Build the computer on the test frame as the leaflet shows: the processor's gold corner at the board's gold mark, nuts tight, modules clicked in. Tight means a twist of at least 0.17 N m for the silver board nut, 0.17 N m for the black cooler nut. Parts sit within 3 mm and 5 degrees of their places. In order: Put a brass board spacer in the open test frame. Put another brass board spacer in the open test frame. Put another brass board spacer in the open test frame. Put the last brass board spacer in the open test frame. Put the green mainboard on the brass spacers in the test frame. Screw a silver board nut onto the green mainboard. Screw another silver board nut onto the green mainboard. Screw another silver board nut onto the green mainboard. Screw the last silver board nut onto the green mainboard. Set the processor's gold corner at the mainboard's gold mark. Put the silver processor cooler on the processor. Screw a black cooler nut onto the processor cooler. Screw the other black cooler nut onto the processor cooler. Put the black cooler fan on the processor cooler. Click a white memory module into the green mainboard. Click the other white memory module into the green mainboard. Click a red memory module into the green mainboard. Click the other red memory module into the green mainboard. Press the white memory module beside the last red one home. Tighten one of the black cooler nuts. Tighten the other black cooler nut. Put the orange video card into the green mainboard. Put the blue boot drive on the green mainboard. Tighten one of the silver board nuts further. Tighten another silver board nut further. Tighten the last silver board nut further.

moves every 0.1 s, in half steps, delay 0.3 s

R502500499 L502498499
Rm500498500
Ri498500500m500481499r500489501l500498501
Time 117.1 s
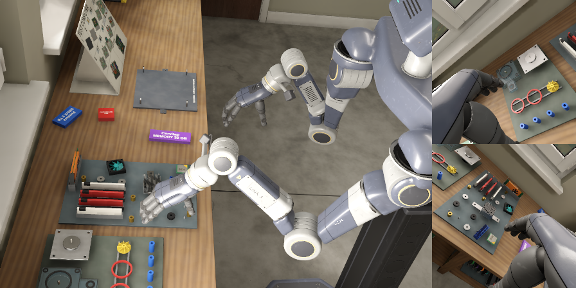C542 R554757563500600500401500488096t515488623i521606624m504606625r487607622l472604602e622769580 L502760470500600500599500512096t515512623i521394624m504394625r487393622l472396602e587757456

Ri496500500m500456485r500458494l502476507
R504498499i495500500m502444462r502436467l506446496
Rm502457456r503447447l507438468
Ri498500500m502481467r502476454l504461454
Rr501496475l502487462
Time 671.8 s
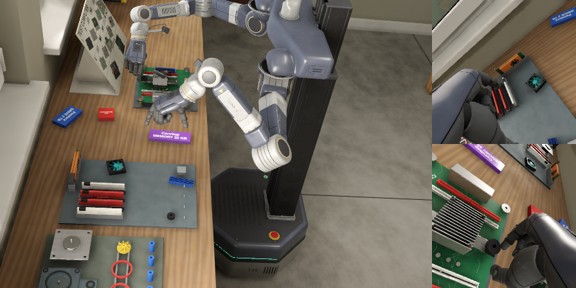C542 R460813688501600500496500400014t516527624i515568625m507543574r490540566l479539560e517766761 L494765562500600499600500504072t515513623i515394623m506457574r490460566l479461559e574764538

R498498523t515509500
R479498519t509509499
R490500507t504504499
Rt499501500
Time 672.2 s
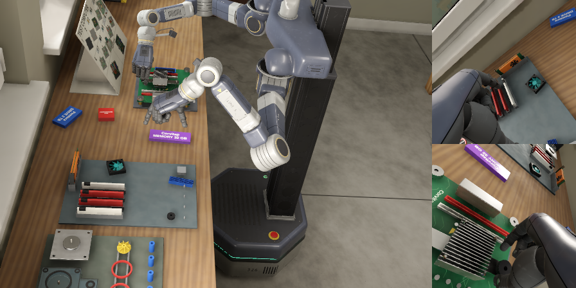C542 R468812687500600500496500400018t513522625i515567625m507543574r490540566l479539560e521766766 L494764562499600499600501504072t515513623i515394623m506457574r490460566l479461559e574764538

hold
Rt497500500
Rt497500500
hold
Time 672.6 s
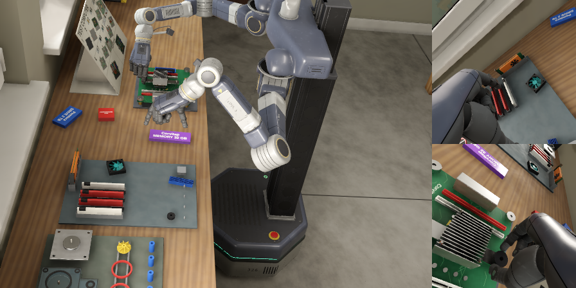C542 R466812688500600500496500400013t518527624i515567625m507543574r490540566l479539560e521766765 L494764562500600499600500504072t515513623i515394623m506457574r490460566l479461559e574764538

hold
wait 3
R524500515t500501500
R538500528
R489500527
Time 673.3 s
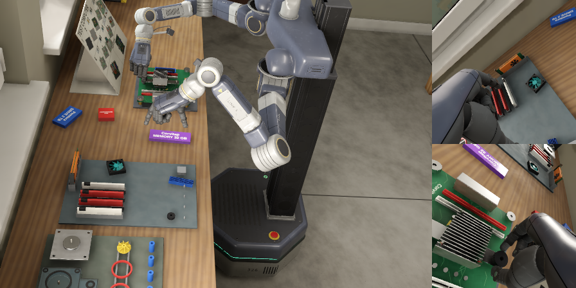C542 R466812688500600500496500400014t514526624i515567625m507543574r490540566l479539560e521766765 L494764562499600499600501504072t515513623i515394623m506457574r490460566l479461559e574764538

R432500510t501500500e463490462
R434500477e453484452
R477500451i500493499
R542500455i500499500
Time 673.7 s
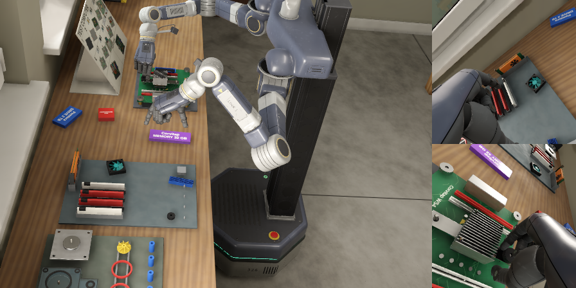C542 R467812692500600499497499400016t514527624i516573626m507543574r490540566l479539560e521766765 L495764562499600499600501504072t515513623i515394623m506457574r490460566l479461559e574763538

R584496485e532506537
R571496527e540502545
R534496552t518507501e532502534
R465498545e499500498
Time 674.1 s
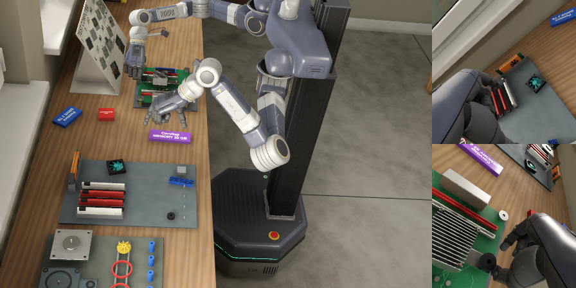C542 R465813684499600500496500400016t504524624i515567625m507543574r490540566l479539560e520766765 L493765562500600500600500504072t515513623i515394623m506457574r490460566l479461559e574764538

R419502516t502501500e461496459
R428502476t499500500e454494449
R475502452i499493499e467496462
R543498457i500498500e501500502
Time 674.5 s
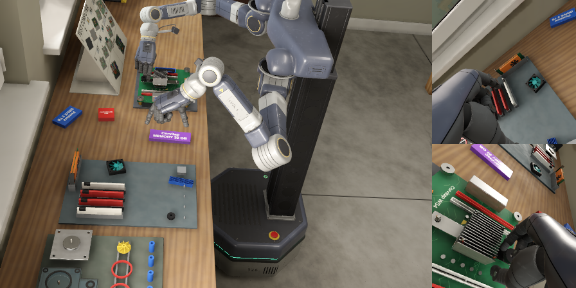C542 R467812691501600499498499400015t517527624i517571626m507543574r490540566l479539560e521766765 L495764562499600499600501504072t515513623i515394623m506457574r490460566l479461559e574764538

R581496484e527502533
R547496512
R503498527t519502502
R492498520t522504502
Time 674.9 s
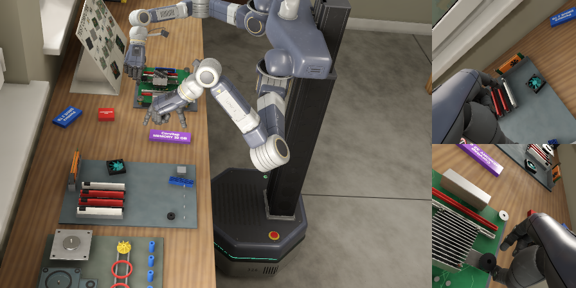C542 R464813684499600500496500400015t504525623i515567625m507543574r490540566l479539560e520765765 L493765562500600499600500504072t515513623i515394623m506457574r490460566l479461559e574764538

Rt513506500
R498500501t502501500
Rt497500500
Rt494499500
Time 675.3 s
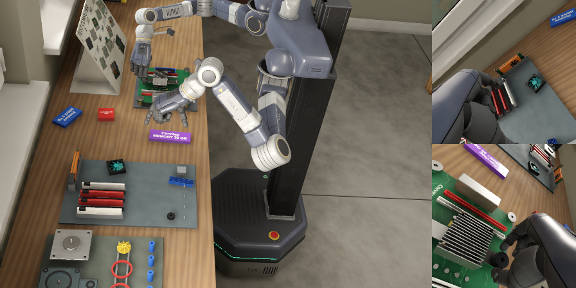C542 R466812688500600500496500400014t517526625i515567626m507543574r490540566l479539560e521766765 L495764562499600499600501504072t515513623i515394623m506457574r490460566l479461559e574764538

Rt495500500
Rt496500500
hold
hold
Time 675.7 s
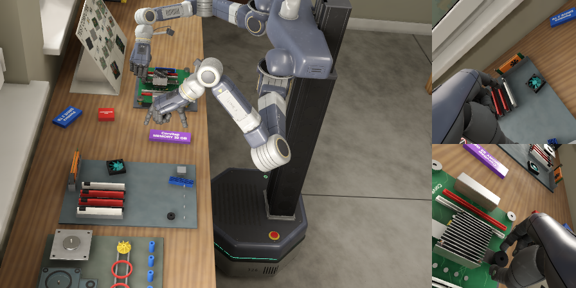C542 R466813688500600500496500400014t516526625i515567626m507543574r490540566l479539560e521766765 L494764562500600499600500504072t515513623i515394623m506457574r490460566l479461559e574764538

Rt499501499
R501498502500494500500t500499499i500502500
R501496502500482500500
R503498501500472500500t501498500
R503500501500468500500
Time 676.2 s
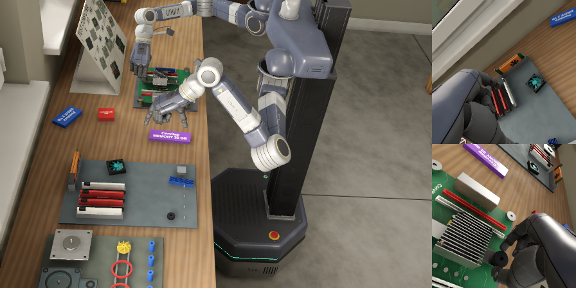C542 R466812688500600500498500400015t513526624i515567626m507543574r490540566l479539560e521766765 L494764562499600499600501504072t515513623i515394623m506457574r490460566l479461559e574764538

R503500501500468500500e478494474
R501500502500468500500t501500500
R501500502500474500500
hold
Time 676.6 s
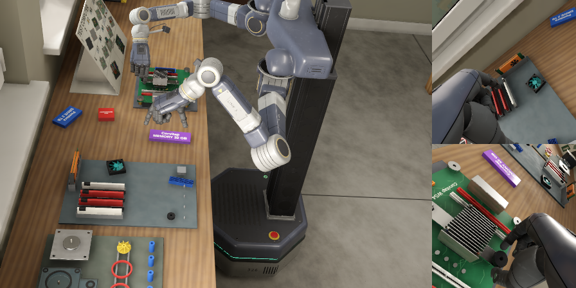C542 R466812688500600500521500402017t514524624i515569626m507543574r490540566l479539560e517766760 L494764562499600499600501504072t515513623i515394623m506457574r490460566l479461559e574764538

hold
hold
hold
hold
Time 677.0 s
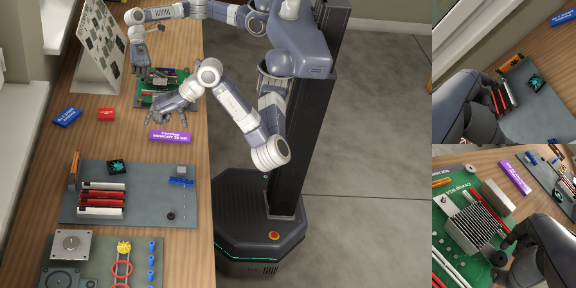C542 R466813688500600500532500405017t515524624i515569626m507543574r490540566l479539560e515766757 L494764562499600499600501504072t515513623i515394623m506457574r490460566l479461559e574764538

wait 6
Rt500503500i500496500
Rt500504500i500494500
R502498503t500504500
Rt500504500i500494500
Rt500499500i500494500
R503500501t501504499i501493498
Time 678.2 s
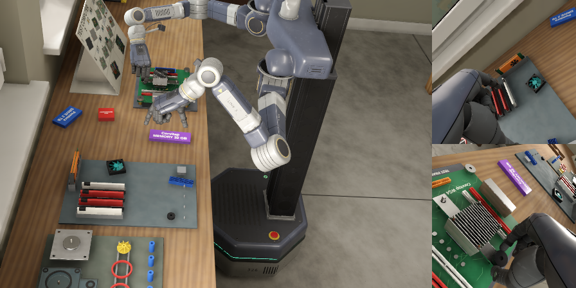C542 R466813688500600500532500405012t515527624i515564626m507543574r490540566l479539560e515766758 L494764562499600499600501504072t515513623i515394623m506457574r490460566l479461559e574764538

Rt502519494i503480492m500500498r500500498l500500498
Rt504534486i506469484m500500497r500500497
Rt505538483i507466481l501500497
Rt505538483i507465481m500500497r500500497
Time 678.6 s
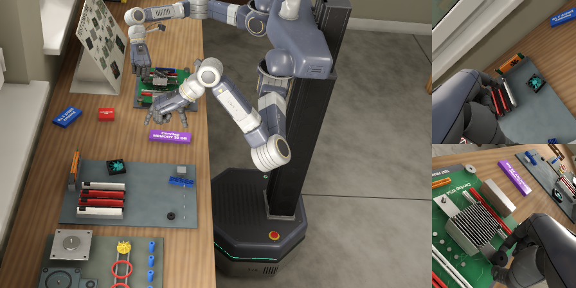C542 R466813688500600500532500405009t515528624i515561625m507543574r490540566l479539559e515766758 L494764562499600499600501504072t515513623i515394623m506457574r490460566l479461559e574764538

Rm500500497r500500497l501500498
Rt506537483m500500497l500500498
Rm500500497r500500497l500500498
hold
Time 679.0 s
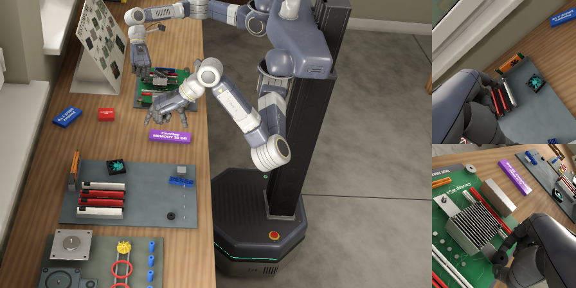C542 R466813688500600500532500405007t514529624i516560625m507543570r490540562l479539556e515766758 L494764562499600499600501504072t515513623i515394623m506457574r490460566l479461559e574764538

Rm500500497r500501497l500501498
R501498502500506500500
R501498502500512500500m500500497r500501498l500501498
R503498501500514500500
R501498502500516500500
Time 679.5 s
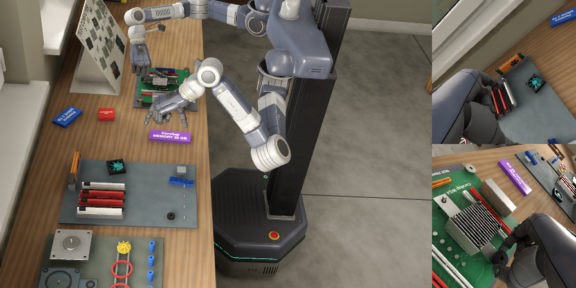C542 R466813688500600500530500405007t514530624i516560625m507544566r490540558l479540553e515766758 L494764562500600499600501504072t515513623i515394623m506457574r490460566l479461559e574764538

R501498502498516501500t508537483m500501498r499501499l500501499
R501498502498516501500e509496513
R501498502500510500500
Rt510537483m500501500r500502499
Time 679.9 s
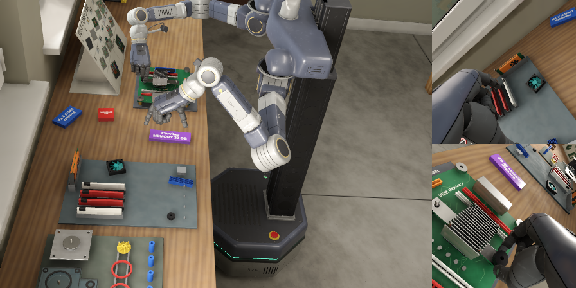C542 R466813688500600500519500402007t512530624i517560625m507544564r490541557l478541552e517767761 L494764562499600499600501504072t515513623i515394623m506457574r490460566l479461559e574764538

hold
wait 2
Rt511537482i506466481
hold
hold
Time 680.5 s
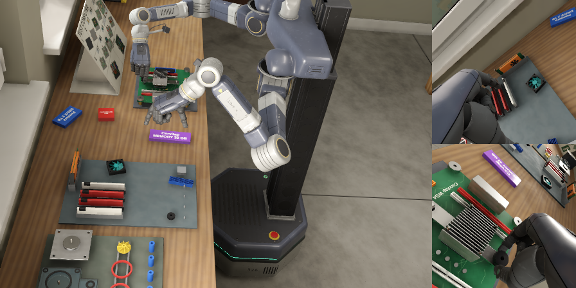C542 R466813688501600500515500401008t512530623i517560625m507545563r490543556l478542551e518766762 L494764562499600499600501504072t515513623i515394623m506457574r490460566l479461559e574764538

Rt512537482
hold
R501498502501506502500
R501498502501510502500
R501498502500512500500
R501498502500512500500
R501498502500512500500t513537483
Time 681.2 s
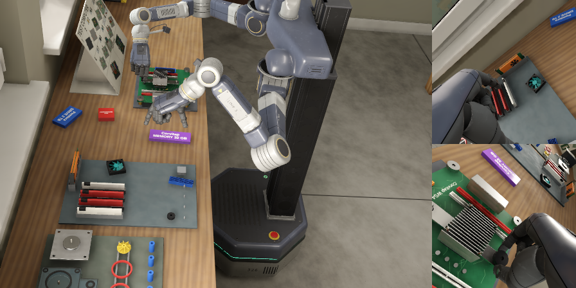C542 R466813688500600500512500401008t512530624i517560625m507545563r490543556l478542551e518766762 L494764562499600499600501504072t515513623i515394623m506457574r490460566l479461559e574764538

R501498502500512500500
R501498502500508500500
R503498501500504500500
hold
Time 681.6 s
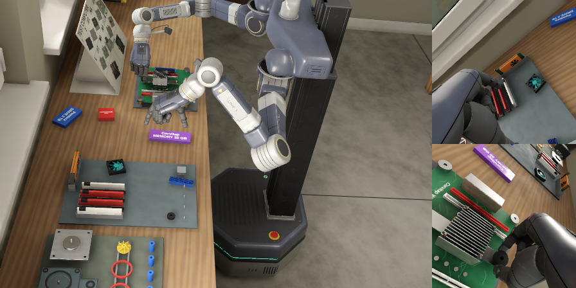C542 R466813688500600500503500400008t513530624i517560625m507545563r490543556l478542551e520766764 L494764562500600499600501504072t515513623i515394623m506457574r490460566l479461559e574764538

hold
hold
Rt513538482i506466482
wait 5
Rt514538482
Rt508520494i502482493
Rt499500500i500499500
Rt500499500i500501500
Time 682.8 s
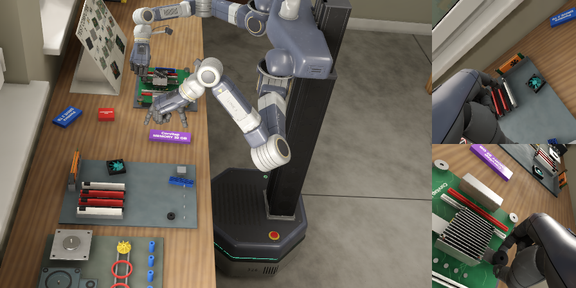C542 R466813688500600500502500400008t513529624i517560625m507545563r490543556l478542551e520766764 L494764562500600499600501504072t515513623i515394623m506457574r490460566l479461559e574764538

Rt500498500i500503500
Rt501497500i500504500
Rt502495500i500506500m500499503r500499502l500499501
Rt503497500i500506500m500499506r500500504l500500503
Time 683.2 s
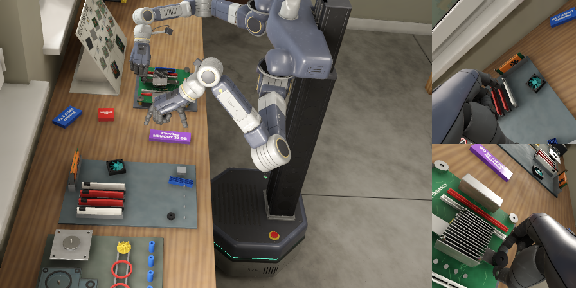C542 R466813688500600500502500400012t511527624i516562626m507545563r490543556l478542551e520766764 L494764562499600499600501504072t515513623i515394623m506457574r490460566l479461559e574764538

Rt502499500i499504500r500499504l500499504
Rm499500506r500498506
Rt501501500m499500505r500498505l501498504
Rm500500502r500499504
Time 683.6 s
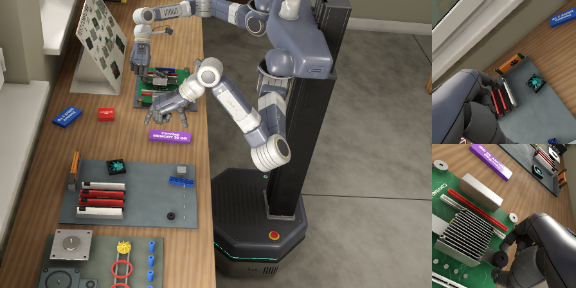C542 R466813688500600500502500400018t514523624i516568625m507544567r490543559l478541553e520766764 L494764562499600499600501504072t515513623i515394623m506457574r490460566l479461559e574764538

Rm500500502l501499503
Rm500500502r500500502
Rl500500502
Rl500500501
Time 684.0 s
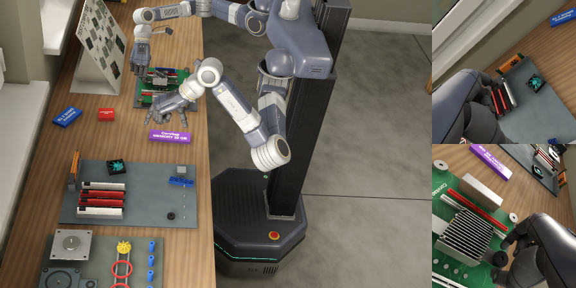C542 R466813688500600500502500400018t515524624i515570626m506544572r490541565l479539558e520766764 L494764562499600499600501504072t515513623i515394623m506457574r490460566l479461559e574764538

Rm500500501
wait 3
R503492501t500499500i500501500
R504466499
R507440493e492466498
R517434467
R530442437
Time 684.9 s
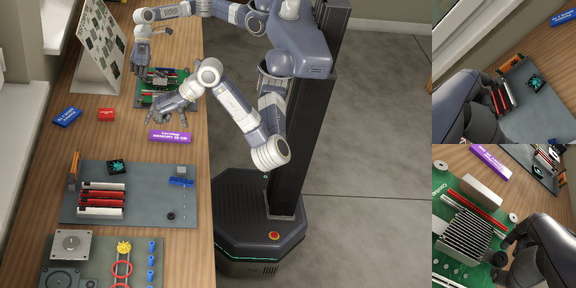C542 R466811688500600500502500400018t515524624i515570626m506544574r490540566l479539559e520765764 L494764562500600499600501504072t515513623i515394623m506457574r490460566l479461559e574764538

R538462417e477478472
R541482407e473484463
R545496405e469486458
R545500405e469490451
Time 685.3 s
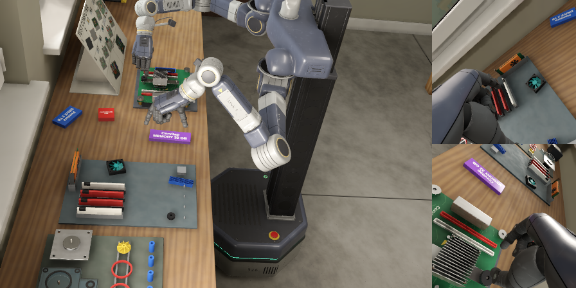C542 R470798678500600500502500400019t515523624i516571626m506544574r490540566l479539559e516758761 L494764562500600499600501504072t515513623i515394623m506457574r490460566l479461559e574763538

R545498405e469492443
R545498405e471482442
R546502407
R543498406
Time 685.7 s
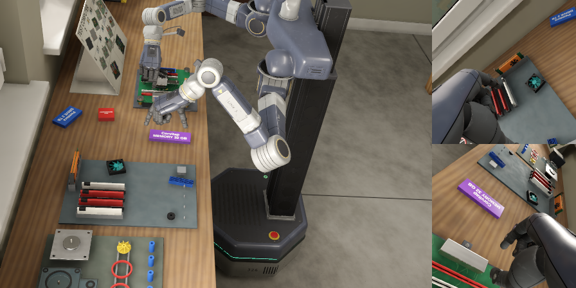C542 R480797657500600500502500400019t515523624i516571626m506544574r490540566l479539559e509754750 L494764562499600499600501504072t515513623i515394623m506457574r490460566l479461559e574763538

R543496406e478488423
R546498407e482486418
R546500407e487488415
R543500406e493486413
